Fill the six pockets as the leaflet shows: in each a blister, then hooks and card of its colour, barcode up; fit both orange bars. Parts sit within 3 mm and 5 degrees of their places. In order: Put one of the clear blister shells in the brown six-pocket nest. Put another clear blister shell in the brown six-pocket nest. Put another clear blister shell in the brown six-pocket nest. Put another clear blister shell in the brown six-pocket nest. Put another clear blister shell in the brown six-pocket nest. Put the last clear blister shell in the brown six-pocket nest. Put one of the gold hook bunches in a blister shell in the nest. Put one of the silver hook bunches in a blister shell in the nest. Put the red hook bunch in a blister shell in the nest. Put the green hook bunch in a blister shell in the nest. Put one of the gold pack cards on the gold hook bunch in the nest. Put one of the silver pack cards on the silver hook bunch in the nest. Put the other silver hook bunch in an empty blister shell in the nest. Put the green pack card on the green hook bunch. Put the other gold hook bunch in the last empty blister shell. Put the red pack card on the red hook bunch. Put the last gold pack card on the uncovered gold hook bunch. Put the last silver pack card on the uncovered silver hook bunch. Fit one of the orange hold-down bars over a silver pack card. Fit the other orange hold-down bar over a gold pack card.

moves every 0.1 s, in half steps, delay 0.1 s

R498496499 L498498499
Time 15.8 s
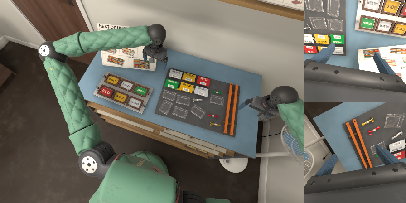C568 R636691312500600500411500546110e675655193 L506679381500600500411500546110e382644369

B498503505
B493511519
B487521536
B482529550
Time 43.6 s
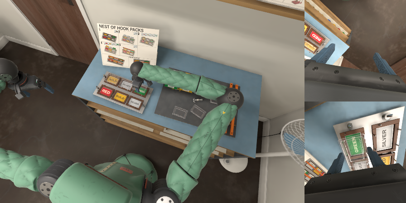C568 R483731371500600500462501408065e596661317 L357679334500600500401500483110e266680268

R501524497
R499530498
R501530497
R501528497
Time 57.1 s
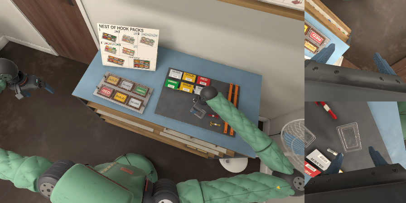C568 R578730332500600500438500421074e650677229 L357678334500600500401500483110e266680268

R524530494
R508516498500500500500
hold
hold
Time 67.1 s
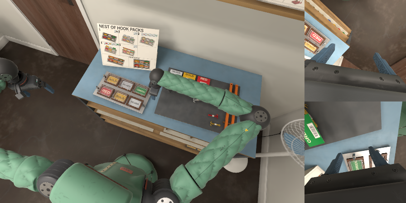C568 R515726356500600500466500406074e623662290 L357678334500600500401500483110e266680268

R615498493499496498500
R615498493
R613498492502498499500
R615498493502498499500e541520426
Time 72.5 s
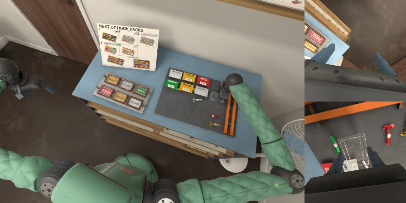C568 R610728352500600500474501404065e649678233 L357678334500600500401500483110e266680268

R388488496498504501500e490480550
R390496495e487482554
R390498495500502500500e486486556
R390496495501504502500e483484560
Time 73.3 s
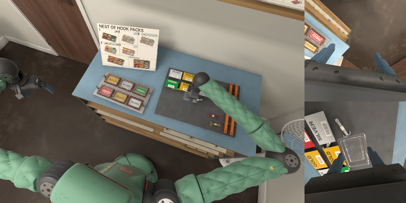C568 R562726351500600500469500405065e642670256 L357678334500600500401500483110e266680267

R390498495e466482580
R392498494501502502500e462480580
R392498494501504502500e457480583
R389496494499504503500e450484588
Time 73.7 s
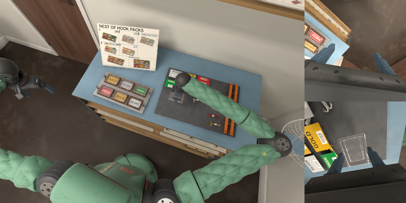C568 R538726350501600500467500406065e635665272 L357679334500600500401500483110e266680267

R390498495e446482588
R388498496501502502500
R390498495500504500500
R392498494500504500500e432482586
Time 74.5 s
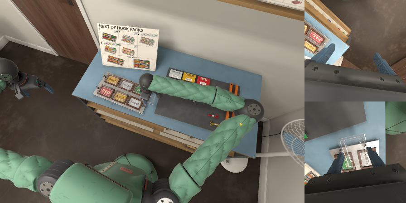C568 R491726348501600500463500407065e606657307 L357679334500600500401500483110e266680268

R407512498e420498568
R436516497
R467518497
R489512496
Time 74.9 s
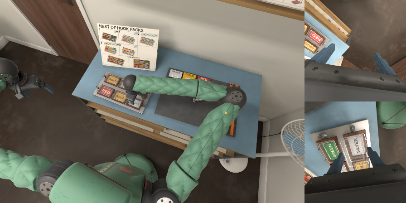C568 R473729348501600500462500407065e594657317 L357679334500600500401500483110e267680268

hold
hold
hold
hold
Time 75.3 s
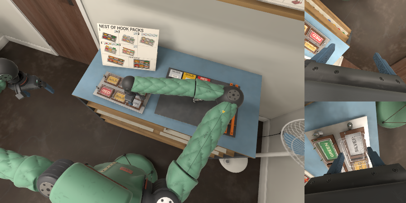C568 R473731347500600500462500407065e594657318 L357678334500600500401500483110e267680268

hold
R504498498
R505498497
hold
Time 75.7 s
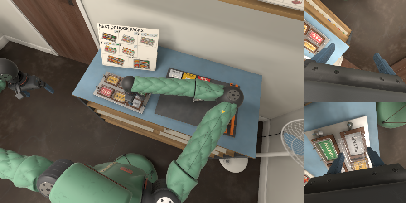C568 R473731348500600500462500407065e594657317 L357679334500600500401500483110e266680268

hold
hold
R501506497500502500500
R501514497
R501524497
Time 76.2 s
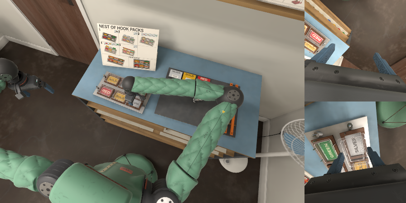C568 R473733347500600500461500408065e594658318 L357679334500600500401500483110e266680268

R501530497
R501532497
R501528497
R501522497
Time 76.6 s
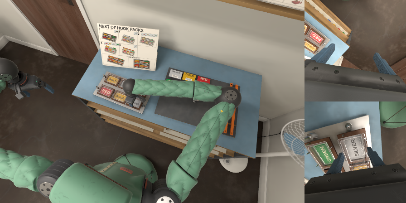C568 R473739347500600500461500408065e594661319 L357679334500600500401500483110e267680268

R501516497
R501508497
R502504499500500500509
hold
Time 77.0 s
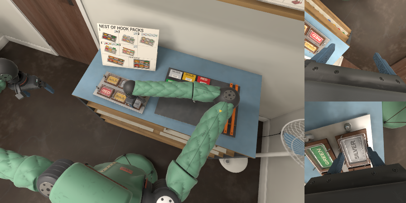C568 R473742347500600500461500408065e593664319 L357679334500600500401500483110e266680268

hold
hold
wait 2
R501484497e498490501
R503466496
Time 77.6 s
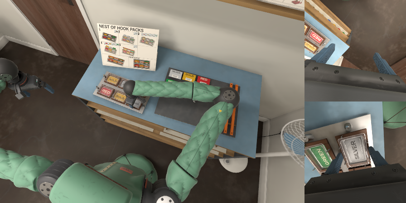C568 R473742347500600500461500408074e593664320 L357679334500600500401500483110e266680268

R517440494500506500500
R536426486500516500500
R562438480500534500500e549470450
R579458475500550500460e561478440
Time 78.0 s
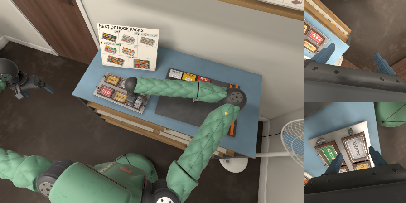C568 R478730346500600500454500411074e597658315 L357679334500600500401500483110e266680268

R589476473500556500460e568488432
R593486471500560500460
R591496472500558500471
R593496471500560500500
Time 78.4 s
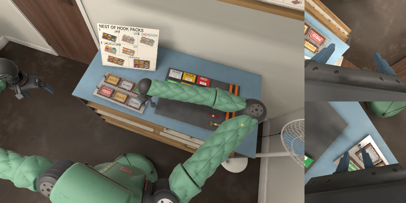C568 R499726340500600500418500443034e616655295 L357678334500600500401500483110e266680268

R591498472500558500500e559508423
R591498472499558498500e555508423
R593498471499558498500e553514419
R591498472500558500500e553520415
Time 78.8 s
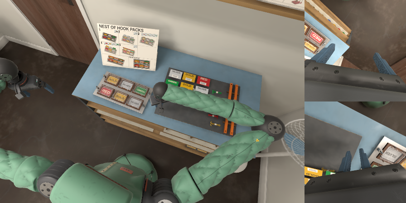C568 R516726335500600500403500478024e627656282 L357678334500600500401500483110e266680268

R593498471500560500500e550520409
R593498471500558500500e544522410
R593498471499558498500e541526412
R593496471499560498500e541530408
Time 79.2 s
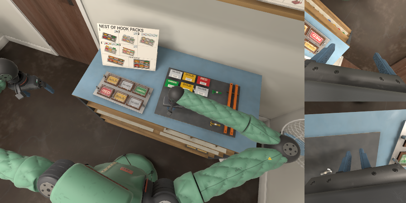C568 R536726329500600500402500521024e639660261 L357678334500600500401500483110e266680268

R593498471500560500500e533530407
R593500471500558500500
R591498472499556498500
R593498471499558498500
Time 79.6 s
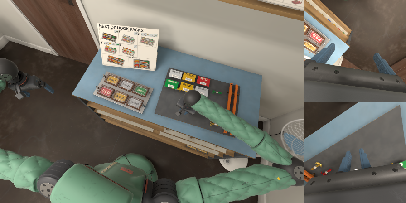C568 R556726324500600500421500561024e647667240 L357678334500600500401500483110e266680267

R591498472500558500500
R593498471500560500500
R593498471499560498500
R591498472499558498500
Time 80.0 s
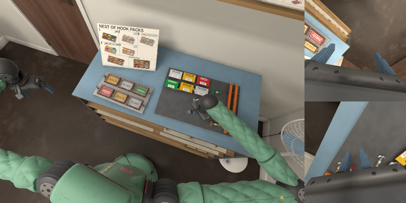C568 R578726317500600500459500591024e651679215 L357678334500600500401500483110e266680268

R591498472499558498500
R591500472502558499500
R593504471502560499500
R588510471499558498500
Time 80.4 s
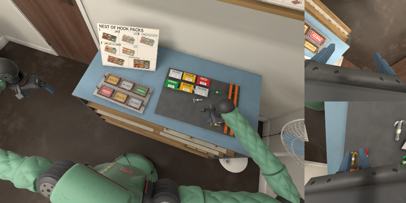C568 R595726313500600500496500600024e651685203 L357678334500600500401500483110e266680268

R586522474499550498500
R576532477500538500500
R550532484500522500500e494522471
R524528490
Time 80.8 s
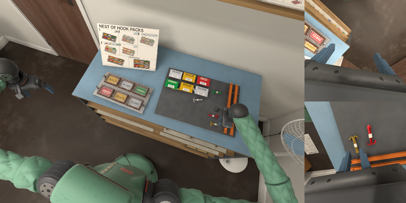C568 R612732308499600499529501596024e650691190 L357678334500600500401500483110e266680268

R505516497
hold
hold
hold
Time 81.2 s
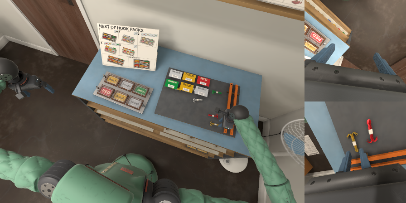C568 R614735307500600499530501595024e650693187 L357678334500600500401500483110e267680268

hold
R499498498
R497498499
hold
R497498499
hold
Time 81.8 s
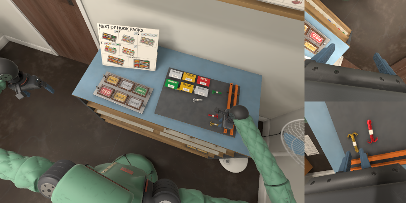C568 R614735307500600499530501595024e650693187 L357678334500600500401500483110e267680268

hold
hold
R499508498502496499500
R499520498502494499500
R497530499500494500500
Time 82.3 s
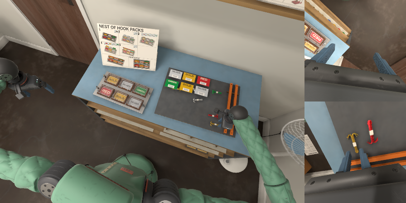C568 R614737307500600500529500596024e650693187 L357678334500600500401500483110e267680268

R498534501500494500500
R500532500
R499524498502498499500
R499514498
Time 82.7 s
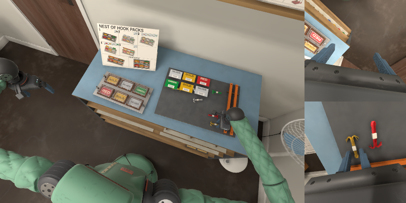C568 R614744308500600500525500597024e650694187 L357678334500600500401500483110e267680268

R499506498
R499502498
hold
hold
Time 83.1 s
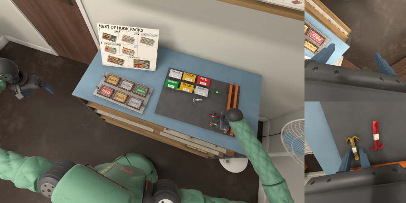C568 R613746308500600500525500597024e650694187 L357678334500600500401500483110e267680268

R500496500500500500484
hold
hold
hold
hold
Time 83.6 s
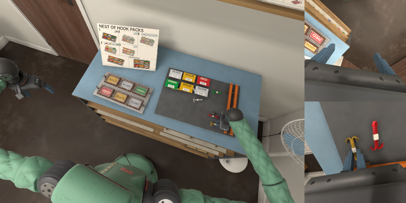C568 R614746308500600500525500597010e650694187 L357678334500600500401500483110e267680268

hold
R499482498
R497464499
R488438504
R473420509500496500500
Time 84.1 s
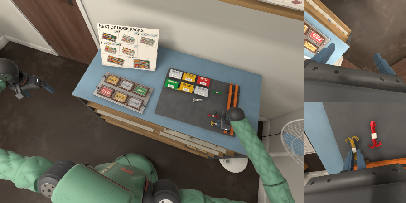C568 R613739308500600500525500597010e650693188 L357678334500600500401500483110e267680268

R446422523500482500500
R421440535500468500500e510460578
R404462544500458500500e509446592 Le503494501
R400482546500454500500e505444598
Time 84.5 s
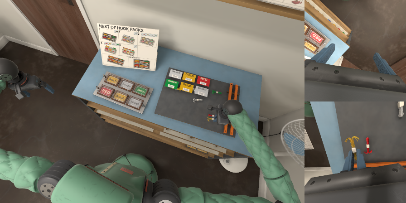C568 R599727315500600500506500600010e651686201 L357678334500600500401500483110e266680268

R393492550500448500500e502444609
R395496549500450500500e497448609
R397498545501450502500e490450608
R397498545501450502500e482446615
